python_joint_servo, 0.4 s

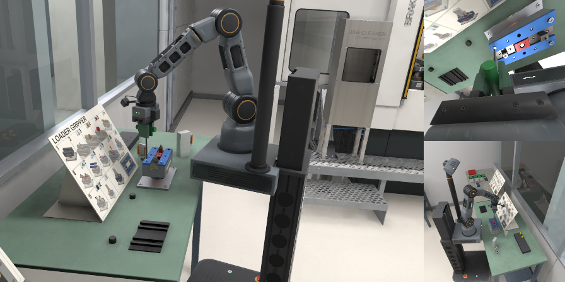R joints -39 10 123 0 47 42, 342 226 1069, 0 0 -100, -5 -100 0, 17. Torso joints 591. Base. Camera -263 1348 1516, 28 -89 -34, -94 -32 6
arm.servo_j([-0.676, 0.167, 2.146, -0.004, 0.827, 0.732])
arm.gripper.move(0.017)
torso.move(0.591)
base.move(0.000, 0.000, 0.000)

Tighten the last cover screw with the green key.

arm.servo_j([-0.688, 0.174, 2.136, -0.009, 0.838, -0.210])
arm.gripper.move(0.000)
